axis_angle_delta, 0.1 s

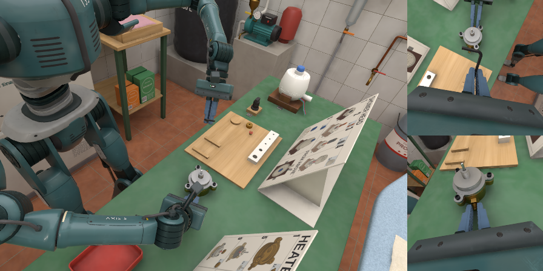R 495 -10 18, -10 79 -60, 99 13 0, 11. L 429 191 154, 17 -49 -86, -98 -11 -14, 5. Base. Camera 640 -383 652, -26 68 -68, 88 46 12

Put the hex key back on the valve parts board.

right position: 0.0 0.0 0.0; rotation: 0.13 -0.04 0.99 0.2; gripper: 0.0
left position: -0.9 2.8 -1.5; rotation: 0.97 0.11 -0.23 15.1; gripper: 0.0
base: 0.0 0.0 0.0
